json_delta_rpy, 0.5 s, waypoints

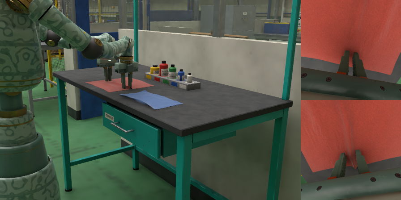R 530 -137 873, 0 0 -100, 100 -3 0, 24. L 536 75 873, 0 0 -100, -100 3 0, 10. Base. Camera -307 -1533 1242, 56 79 -26, 82 -58 0

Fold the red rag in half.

{"right": {"position": {"x": 1.0, "y": -1.4, "z": -3.5}, "rotation": {"roll": 0.0, "pitch": 0.1, "yaw": 0.1}, "grip": 0.07}, "left": {"position": {"x": 0.5, "y": 1.5, "z": -2.5}, "rotation": {"roll": 0.0, "pitch": -0.1, "yaw": 0.0}, "grip": 0.06}, "base": {"forward": 0.0, "left": -0.1, "turn_left": 0.0}}
